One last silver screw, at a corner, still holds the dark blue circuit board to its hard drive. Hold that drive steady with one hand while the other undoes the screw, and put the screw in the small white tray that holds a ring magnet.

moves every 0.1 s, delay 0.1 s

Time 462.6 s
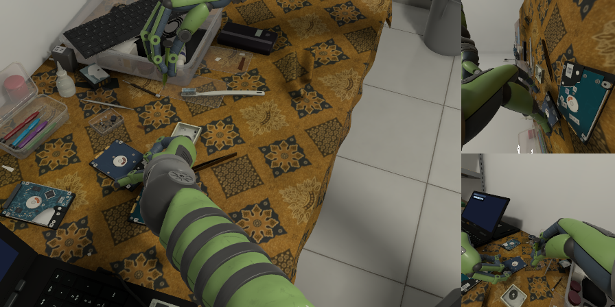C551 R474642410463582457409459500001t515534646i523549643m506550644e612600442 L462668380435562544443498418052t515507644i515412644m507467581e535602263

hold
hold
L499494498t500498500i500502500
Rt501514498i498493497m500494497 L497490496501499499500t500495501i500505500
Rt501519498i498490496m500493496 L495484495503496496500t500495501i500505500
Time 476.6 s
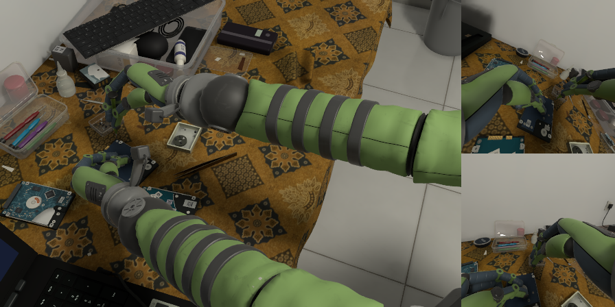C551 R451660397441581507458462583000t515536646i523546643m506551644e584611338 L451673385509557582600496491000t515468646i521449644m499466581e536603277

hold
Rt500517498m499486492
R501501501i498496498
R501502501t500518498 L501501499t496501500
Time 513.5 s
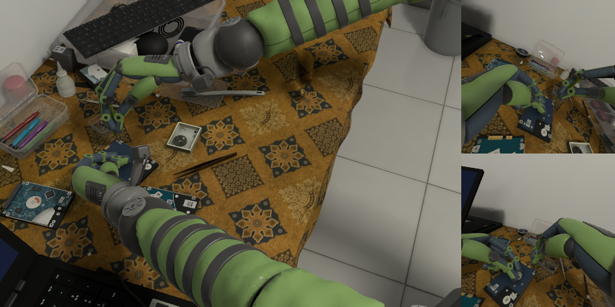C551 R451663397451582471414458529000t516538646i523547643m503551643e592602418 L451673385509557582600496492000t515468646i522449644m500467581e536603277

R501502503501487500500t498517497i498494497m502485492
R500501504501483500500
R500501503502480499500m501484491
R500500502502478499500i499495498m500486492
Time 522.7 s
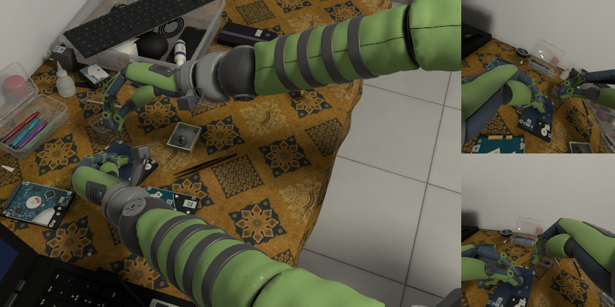C551 R451663397444581485427459555000t515538646i522547643m505552644e584589366 L451673385509557582600496491000t515468646i521449644m501467581e536603278

R501503502501478499500 Lt496502500
R501503502501480499500e509513576
R502505500500483499500
R502503501501487500500
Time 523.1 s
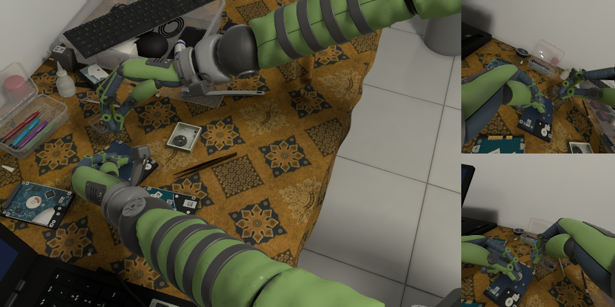C551 R451664397448582476417459538000t514539645i522547643m505552644e587588390 L451673385509557582600496492000t515468646i521449644m501467581e536603277

R501499504501490501500e507523549
R500498505501491502500e503518528
R501499504500490501500e499514511
R502500503500486500500e493513494
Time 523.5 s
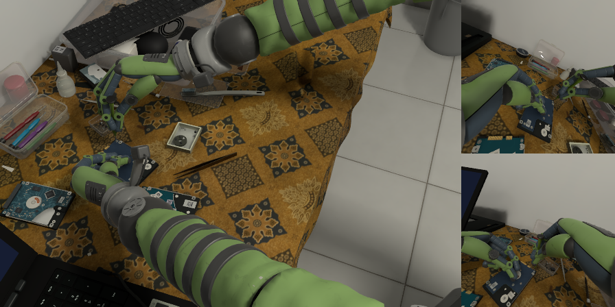C551 R451663398451582470413458525000t513538645i522546643m505552644e589594406 L451673385509557582600496492000t515469646i521449644m501467581e536603277

R502500501501481499500
R502500501502479499500
R502500501502479499500 Lt497501499
R502500500502485499500
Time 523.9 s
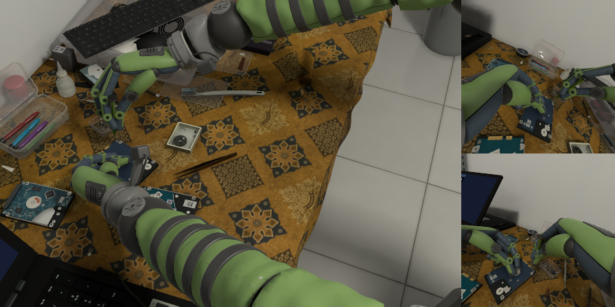C551 R451664398459583462410458506000t513538645i522547643m505552644e586599404 L451673385509557582600496492000t515469646i521449644m501467581e536603277

hold
L501501500
Rt503518498
L501502500
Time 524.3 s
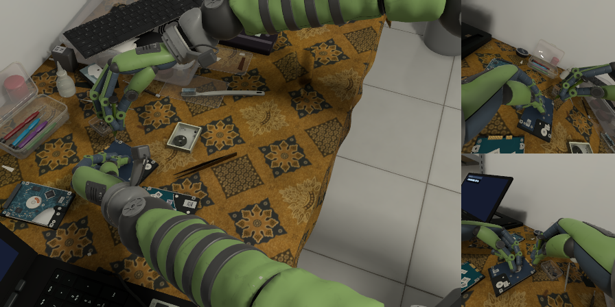C551 R451664398463584459409458496000t513538645i522547643m505553644e584606403 L451673385509557582600496491000t515468646i521449644m501467581e536603277

hold
R502497499
R503493499
R503491499
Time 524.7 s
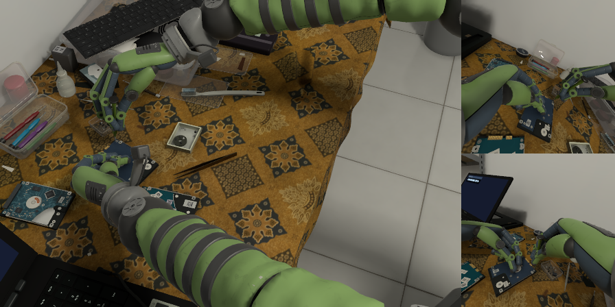C551 R452664398463584459409458496000t514538646i522547643m505553644e584606403 L451673385509557582600496491000t515468646i521449644m501467581e536603277

R502490500i499494497m500484491
hold
hold
R502498500
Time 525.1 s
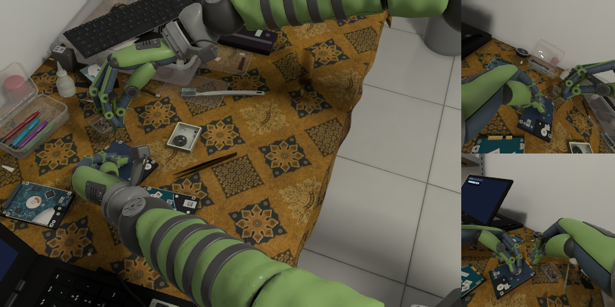C551 R452661398463583459409458496000t514538646i523546643m505552644e585604402 L451673385509557582600496491000t515468646i521449644m501467581e536603277

hold
hold
hold
Lt497503500
R502500500499503500500
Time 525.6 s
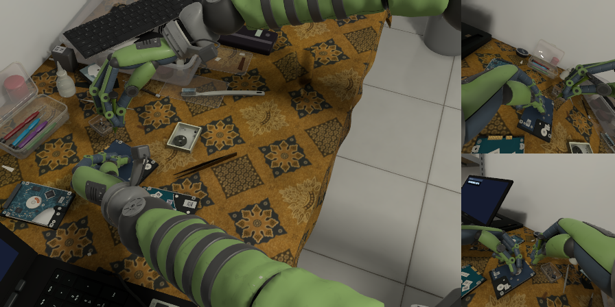C551 R452661398463583459409458496000t514538646i523546643m505552644e585604403 L451673385509557582600496491000t515468646i521449644m501467581e536603277

R503500500499507500500
R503499499498514500500
R503499498498519500500
R503499497498519500500
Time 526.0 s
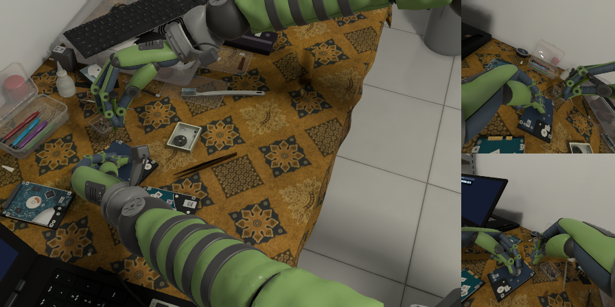C551 R452661398459583461409458506000t514538646i523546643m505552644e586600403 L451673385509557582600496492000t515469646i521449644m501467581e536603277

R503500497499515500500 Lt497501500
R502499499500512501500
R503501497500510500500e506499515
R504504495499509498500
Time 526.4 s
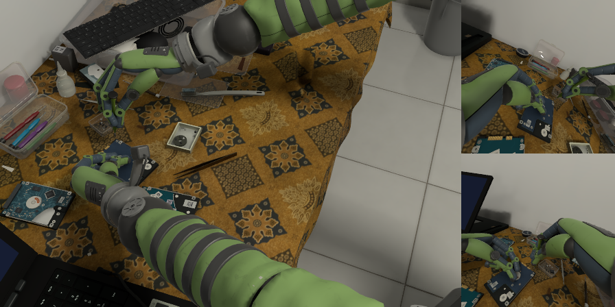C551 R452661398452582468412457522000t514538646i523546643m505552644e589593406 L451673385509557582600496492000t515469646i521449644m501467581e536603277

R505502495499509498500e495484470 Lt497501499
R504501496499509499500e492482456
R502497499499511501500e492483450
R501497500499514501500 Li500501500
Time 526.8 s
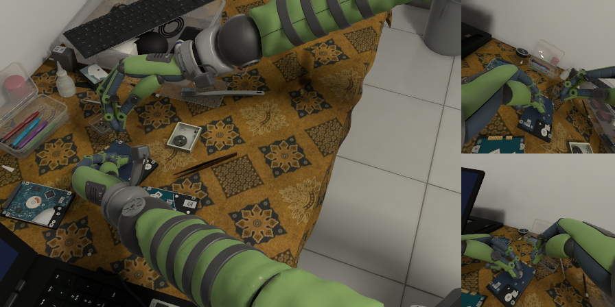C551 R453662397451582472414460531000t514538646i523546643m505552644e589589401 L451673385509557582600496491000t515468646i521449644m501467581e536603277

R500497499499518501500
R500497498499520501500 L501502499
R500497498498523501500
R500497498498527501500
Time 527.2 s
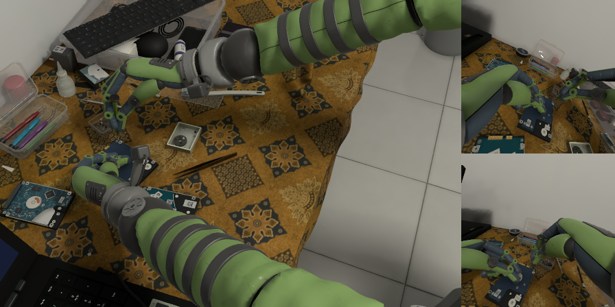C551 R452662397446582480422460548000t514538646i523546643m505552644e586585381 L451673385509557582600496491000t515468646i521449644m501467581e536603277

R500497496497531501500
R499496494498531501500
R499495493498530501500
R499496493498524501500
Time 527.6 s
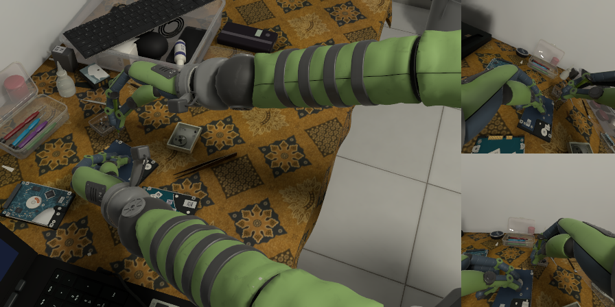C551 R452662398442581496442462572000t514538646i523546643m505552644e584593354 L451673385509557582600496491000t515468646i521449644m501467581e536603277

R499498494499518501500 L501502500
R500500497499511501500
hold
R501500500
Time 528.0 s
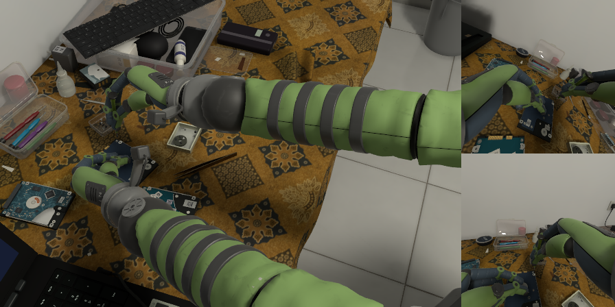C551 R451661397441581506457462582000t514538646i523546643m505552644e584605341 L451673385509557582600496491000t515468646i521449644m501467581e536603277

hold
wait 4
Lt496503500
R501499502
hold
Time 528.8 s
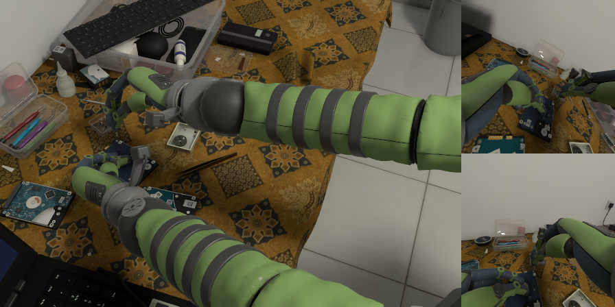C551 R451661396441581507458462583000t514538646i523546643m505552644e584606340 L451673385509557582600496491000t515469646i521449644m501467581e536603277

L502502500
hold
Lt497501499
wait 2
R501500500
R500502500
R500504500
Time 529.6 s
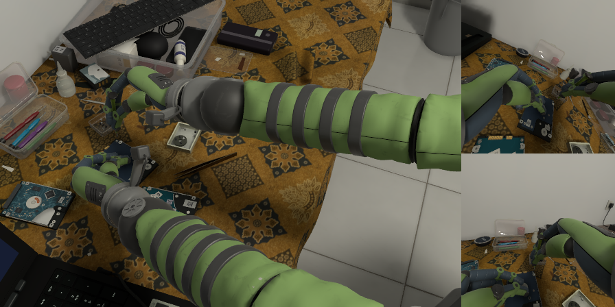C551 R451661397441581507458462583000t514538646i523546643m505552644e584606341 L451673385509557582600496491000t515468646i521449644m501467581e536603277

R500504501
R500503501
R501503501
Lt496502500
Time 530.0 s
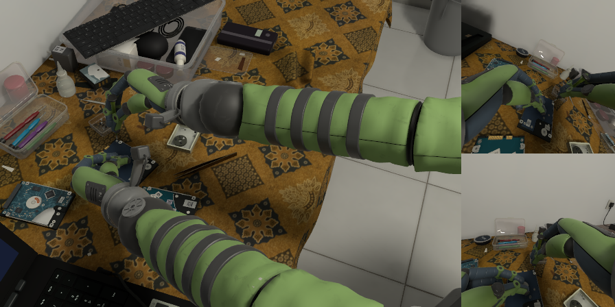C551 R451663397441581507458462583000t514538646i523546643m505552644e584608341 L451673385509557582600496491000t515468646i521449644m501467581e536603277

hold
R501500500
hold
hold
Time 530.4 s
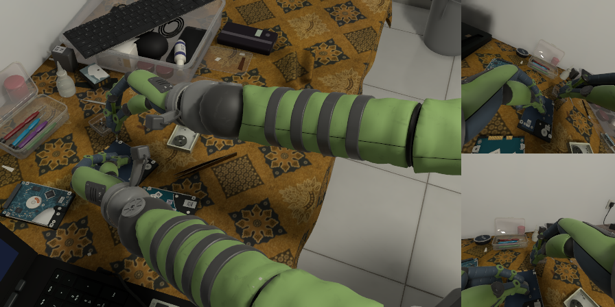C551 R451663397441581507458462583000t514538646i523546643m505552644e583608341 L451673385509557582600496491000t515469646i521449644m501467581e536603277

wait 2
R501499500
R501498500
Rt503518497i498494497
R501499500
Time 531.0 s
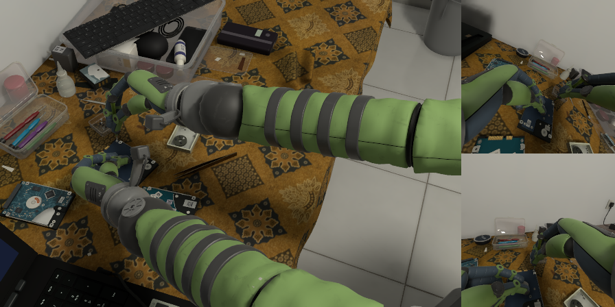C551 R451663397441581507458462583000t514538646i523546643m505552644e583608341 L451673385509557582600496492000t515469646i521449644m501467581e536603277

Li499500499
R501500500
Lt496500499
Lt497500499
hold
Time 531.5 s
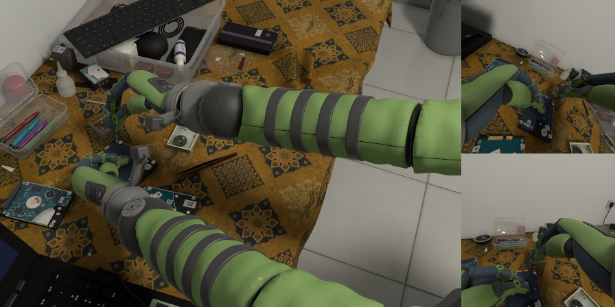C551 R451663397441581507458462583000t515538645i523547643m505552644e584608341 L451673385509557582600496491000t515468646i520449643m501467581e536603277

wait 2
R500501501
R500502501 Lt497502499i501500500
R501502502501496500500
R502502502501492499500
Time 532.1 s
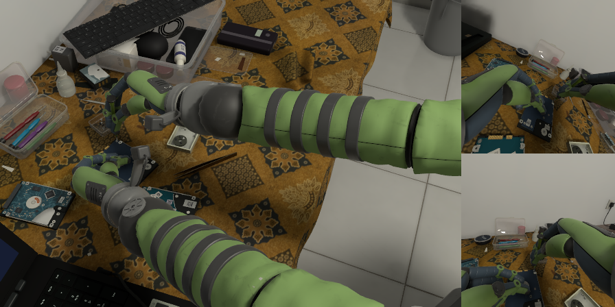C551 R450663397441580507458462582000t515538645i523547643m505552644e583608341 L451673385509557582600496491000t515467646i520449643m501467581e536603277

R502502503501486499500
R503503504501481499500 Li499500500
R503503505502477499500
R503503504502477500500
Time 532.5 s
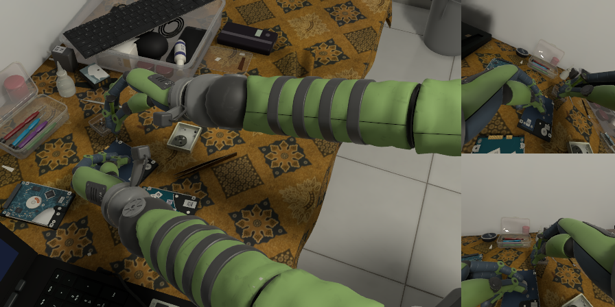C551 R451663397441581501448461576000t515538645i523547643m505552644e584602345 L451673385509557582600496491000t515467646i521449643m501467581e536603277

R502502503501483500500 Lt497503499
hold
hold
R501502500500498500500t501518498
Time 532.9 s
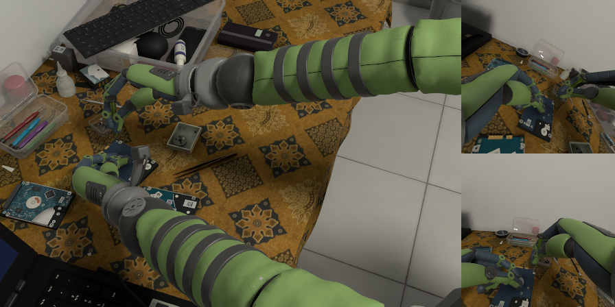C551 R451663397442581490434460563000t516538645i523547643m505552644e584592359 L451673385509557582600496491000t515467646i520449643m501467581e536603277

hold
hold
Lt496504499
Lt496504500
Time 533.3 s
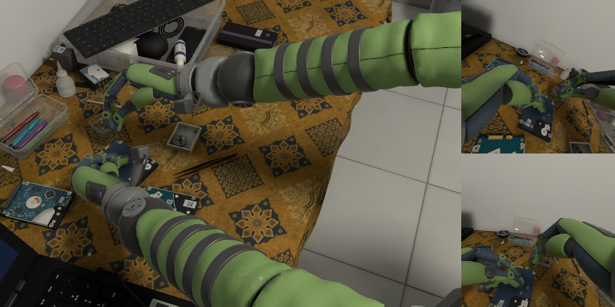C551 R451663397442581490433459562000t516539646i523546643m505552644e584591361 L451673385509557582600496491000t515467646i520449643m501467581e536603277

hold
hold
hold
hold
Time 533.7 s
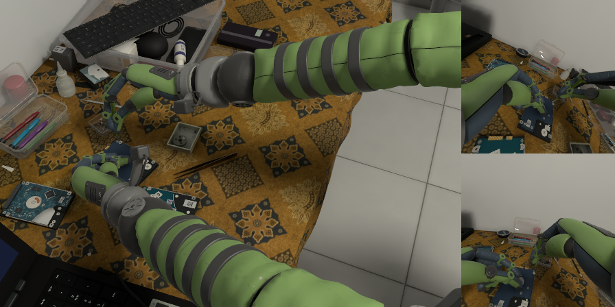C551 R451663397442581489433459562000t516539646i523546643m505552644e584591361 L451673385509557582600496492000t515469646i520449643m501467581e536603277

Rt499516497m500486493
Lm499500500
Lt497502499
Li501500500
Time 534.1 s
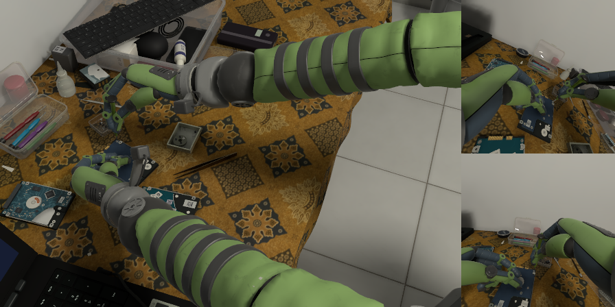C551 R451663397442581489433459562000t515539646i523546643m506552644e584591361 L451673385509557582600496492000t515469646i520449643m500467581e536603277

R502502501500495499500 Lt497501499
R502503503501489499500
R502503504502483499500
R502503504502479499500e505494573
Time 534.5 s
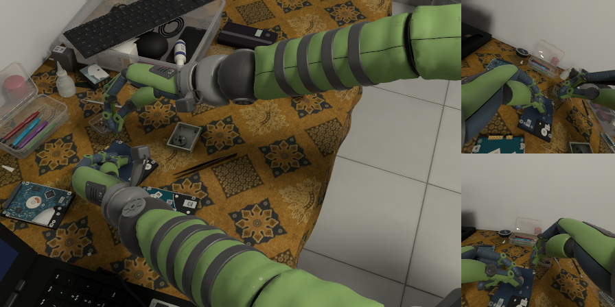C551 R451663397443581487430459558000t515538645i523546643m506552644e584590365 L451673385509557582600496491000t515468646i521449643m500467581e536603277

R502503504502479499500e506501578
R502503503501480499500e508509579
R502504502501482499500
R502506500500484499500e509525571 Li499500500
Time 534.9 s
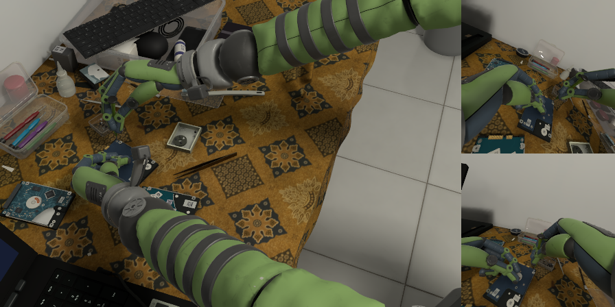C551 R451664397447582477418459540000t515538645i523546643m506553644e586588387 L451673385509557582600496491000t515468646i522449643m500467581e536603277

R502503502500487500500
R500499505501491501500e507526547
R500498506501492502500e503518525
R501500504501490501500e497511504 Lt496503499
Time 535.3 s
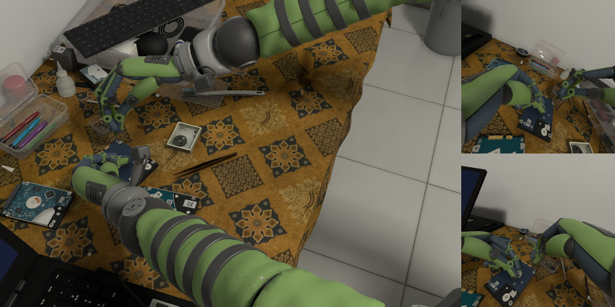C551 R451664398451582470413458527000t514539645i523546643m506552644e589594407 L451673385509557582600496491000t515468646i521449644m500467581e536603277

R502501503500486500500e492510489
R503500502501482498500
R502500502502479498500 Li501500500
R502499502502480499500 Lt497503500
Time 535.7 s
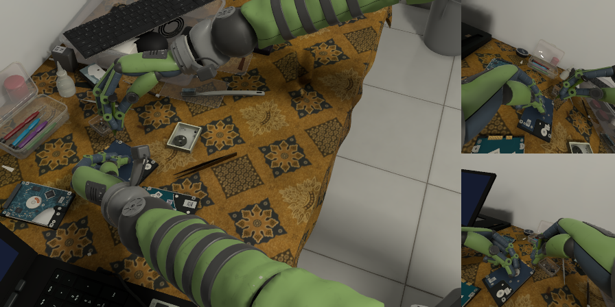C551 R451664399455582465411457514000t514538645i523546643m506552644e588598406 L451673385509557582600496491000t515468646i521449644m500467581e536603277

R502500500501486499500
hold
Li499500500
hold
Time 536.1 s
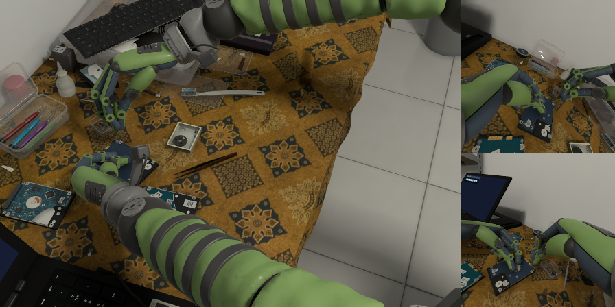C551 R452664399463583459409458497000t514538645i523546643m506553644e585606404 L451673385509557582600496492000t515469646i522449644m500467581e536603277

R502500500500500500500 L502502500
Lt497501499
R502497500
R502493499
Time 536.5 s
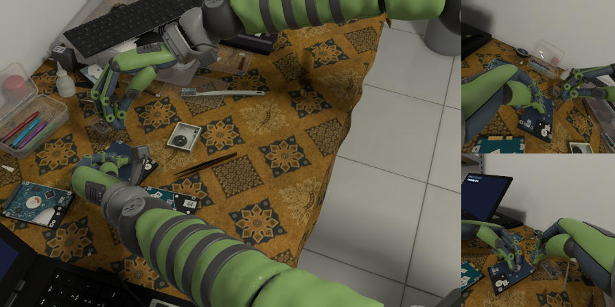C551 R452664399463583459409458496000t514538645i523546643m506553644e585606404 L451673385509557582600496492000t515469646i521449644m500467581e536603277

R502491499
R502490499
hold
Rt503517498i498494498
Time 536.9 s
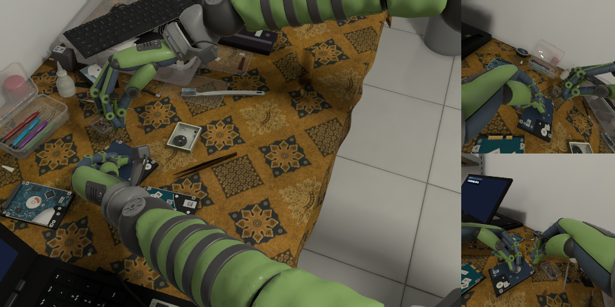C551 R452662399463583459409458497000t514538645i523546643m506553644e585605404 L451673385509557582600496491000t515468646i521449644m500467581e536603277

hold
hold
Rm500484491 Lt497502500
hold
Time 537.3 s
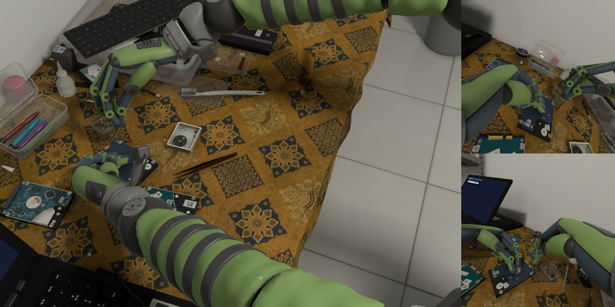C551 R452661399463583459409458497000t514538645i523547644m506553644e585604403 L451673385509557582600496491000t515468646i521449644m500467581e536603277

R501499499
hold
hold
hold
R502499499499504500500
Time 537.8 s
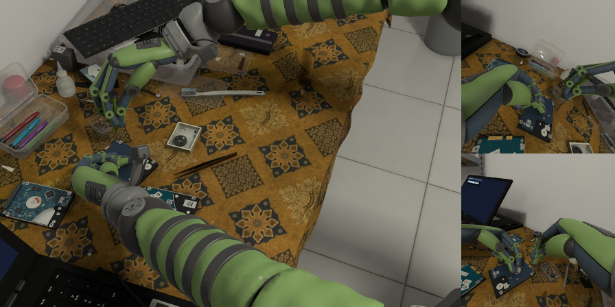C551 R452661399463583459409458497000t514537645i523547644m507553644e585604403 L451673385509557582600496491000t515469646i521449644m500467581e536603277

R502499499498508499500
R502498498497515500500
R502499497497520500500e511474508
R503499497497519500500
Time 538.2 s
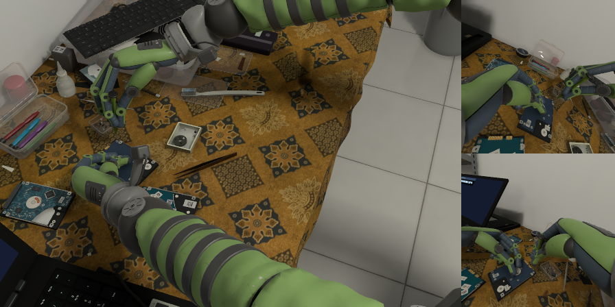C551 R452661399461583460409459504000t514537645i523547644m507553644e586600403 L451673385509557582600496491000t515469646i521449644m500467581e536603277

R503500497499515500500 Lt498501499
R503502498499511500500
R503502498499509500500
R503504496499508499500e509521533 L501501500
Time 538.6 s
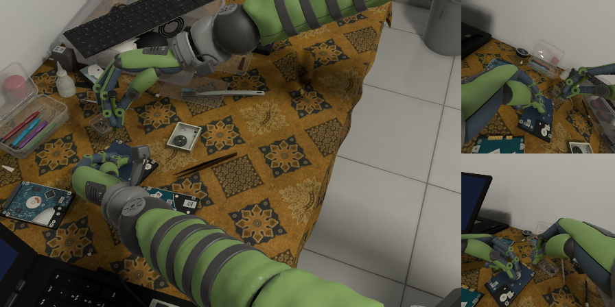C551 R452662398453582466412459522000t514537645i523547644m507553644e590595408 L451673385509557582600496491000t515468646i521449644m500467581e536603277

R503502496499508499500e509532538
R503497499499509500500e509533535 L501502500i501500500
R502494501499509501500 Lm499500500
R501493501499513501500
